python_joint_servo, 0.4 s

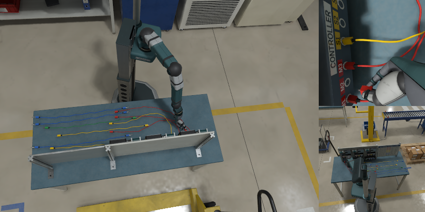R joints 47 77 87 -25 158, 503 -472 969, 81 -53 -25, -34 -8 -94, 1, tips 16 36 124, 16 58 125, 6 45 63. Torso joints 936. Base. Camera 200 -1088 2802, 3 38 -92, 98 19 11
arm.servo_j([0.815, 1.351, 1.525, -0.434, 2.751])
arm.gripper.move(0.001)
arm.move_thumb(0.016, 0.036, 0.124)
arm.move_index(0.016, 0.058, 0.125)
arm.move_middle(0.006, 0.045, 0.063)
torso.move(0.936)
base.move(0.000, 0.000, 0.000)

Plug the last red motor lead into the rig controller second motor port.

arm.servo_j([0.837, 1.423, 1.371, -0.338, 2.782])
arm.gripper.move(0.000)
arm.move_thumb(0.020, 0.070, 0.107)
arm.move_index(0.023, 0.025, 0.107)
arm.move_middle(0.006, 0.045, 0.062)
